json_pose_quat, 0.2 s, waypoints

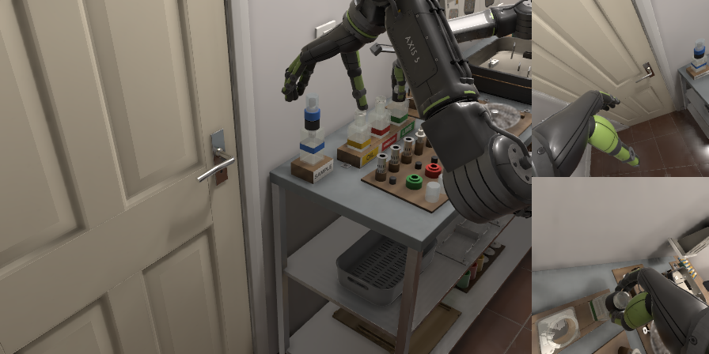R 573 -386 134, -2 -1 -100, 48 -88 0, 33, tips 15 24 124, 23 72 125, 6 72 125, -10 43 56, -22 42 51. L 463 338 442, 0 0 -100, -100 0 0, 96, tips 15 12 123, 21 -106 124, 4 -106 125, -13 -107 122, -28 -104 102. Base. Camera 104 1101 831, 45 -71 -54, -85 -52 -4
{"right": {"position": [0.573, -0.386, 0.134], "rotation": [0.001, 0.969, 0.246, -0.012], "gripper": 0.033, "thumb": [0.015, 0.024, 0.124], "index": [0.023, 0.072, 0.125], "middle": [0.006, 0.072, 0.125], "ring": [-0.010, 0.043, 0.056], "little": [-0.022, 0.042, 0.051]}, "left": {"position": [0.463, 0.338, 0.442], "rotation": [0.002, 0.708, -0.707, 0.000], "gripper": 0.096, "thumb": [0.015, 0.012, 0.123], "index": [0.021, -0.106, 0.124], "middle": [0.004, -0.106, 0.125], "ring": [-0.013, -0.107, 0.122], "little": [-0.028, -0.104, 0.102]}, "base": [0.000, 0.000, 0.000]}

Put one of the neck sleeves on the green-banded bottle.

{"right": {"rotation": [0.001, 0.969, 0.246, -0.011], "gripper": 0.019, "thumb": [0.015, 0.029, 0.124], "index": [0.023, 0.069, 0.125], "middle": [0.006, 0.069, 0.124], "ring": [-0.011, 0.043, 0.056], "little": [-0.021, 0.042, 0.051]}}
